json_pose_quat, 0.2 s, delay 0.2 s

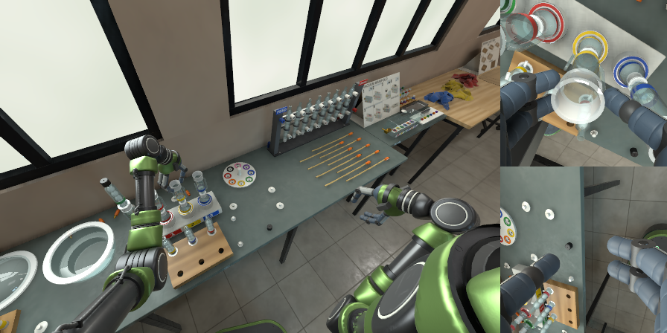R 391 -433 1108, 37 17 -91, -83 -38 -41, 41, tips 0 -29 145, 12 28 147, -12 28 147. L 666 186 1030, -6 7 -100, 68 -73 -9, 36, tips 0 25 144, 12 -28 146, -12 -28 146. Base. Camera 112 -15 1691, 66 -12 -74, -18 -98 0
{"right": {"position": [0.391, -0.433, 1.108], "rotation": [0.177, -0.822, 0.529, -0.114], "gripper": 0.041, "thumb": [0.000, -0.029, 0.145], "index": [0.012, 0.028, 0.147], "middle": [-0.012, 0.028, 0.147]}, "left": {"position": [0.666, 0.186, 1.030], "rotation": [0.042, -0.929, -0.367, 0.018], "gripper": 0.036, "thumb": [0.000, 0.025, 0.144], "index": [0.012, -0.028, 0.146], "middle": [-0.012, -0.028, 0.146]}, "base": [0.000, 0.000, 0.000]}

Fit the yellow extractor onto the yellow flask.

{"right": {"thumb": [0.000, -0.030, 0.145], "index": [0.012, 0.029, 0.147]}, "left": {"position": [0.662, 0.180, 1.068], "rotation": [0.036, -0.939, -0.342, 0.019], "gripper": 0.050, "thumb": [0.000, 0.034, 0.145], "index": [0.012, -0.034, 0.147], "middle": [-0.012, -0.034, 0.146]}}
